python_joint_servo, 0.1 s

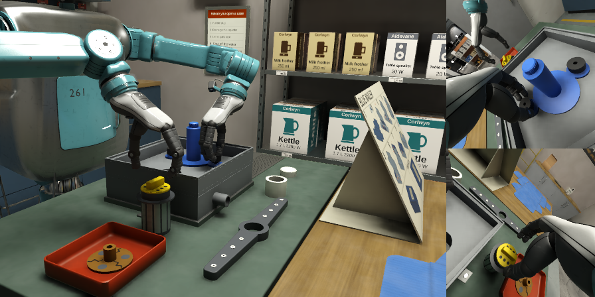R joints 92 53 -87 121 -129 77 -109, 515 -200 131, 0 0 -100, 100 1 0, 68, tips 15 5 124, 23 88 126, 6 88 125. L joints 89 26 -85 84 103 -59 -39, 515 27 101, 0 1 -100, -1 100 1, 28, tips 16 -23 125, 24 -66 126, 6 -67 125. Torso joints 270. Base. Camera 932 -725 348, -45 85 -26, 88 47 3
right.servo_j([1.610, 0.925, -1.510, 2.110, -2.253, 1.340, -1.898])
right.gripper.move(0.068)
right.move_thumb(0.015, 0.005, 0.124)
right.move_index(0.023, 0.088, 0.126)
right.move_middle(0.006, 0.088, 0.125)
left.servo_j([1.561, 0.461, -1.489, 1.465, 1.804, -1.035, -0.673])
left.gripper.move(0.028)
left.move_thumb(0.016, -0.023, 0.125)
left.move_index(0.024, -0.066, 0.126)
left.move_middle(0.006, -0.067, 0.125)
torso.move(0.270)
base.move(0.000, 0.000, 0.000)

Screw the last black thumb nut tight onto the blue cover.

left.servo_j([1.566, 0.446, -1.487, 1.460, 1.800, -1.035, -0.661])
left.gripper.move(0.039)
left.move_thumb(0.015, -0.018, 0.124)
left.move_index(0.024, -0.073, 0.125)
left.move_middle(0.006, -0.073, 0.125)
